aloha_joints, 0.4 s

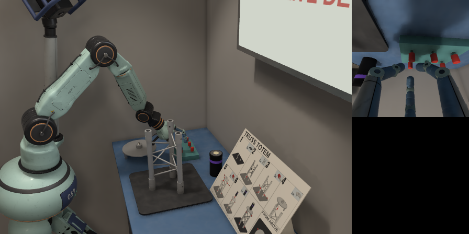R joints -36 33 117 -144 21 91, 471 325 82, 59 25 -76, 0 95 32, 28, tips 0 -22 146, 19 11 146, -19 11 147. Torso joints 235. Base. Camera 678 -1106 858, -14 90 -40, 99 14 -4
[-0.631, 0.572, 2.035, -2.508, 0.371, 1.588, 0.20, 0.000, -0.022, 0.146, 0.019, 0.011, 0.146, -0.019, 0.011, 0.147, 0.235, 0.000, 0.000, 0.000]

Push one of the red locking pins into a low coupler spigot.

[-0.635, 0.612, 2.035, -2.554, 0.405, 1.643, 0.20, 0.000, -0.022, 0.146, 0.020, 0.012, 0.147, -0.019, 0.011, 0.147, 0.235, 0.000, 0.000, 0.000]
